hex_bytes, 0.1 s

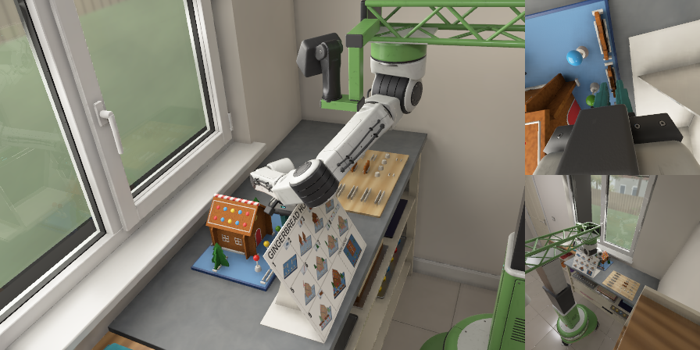R -13 988 1270, 4 100 -2, 89 -4 -46, 16. Base. Camera 1052, -6 52 85, 99 11 0

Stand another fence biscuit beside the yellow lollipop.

82080A719800800800BA1800800800
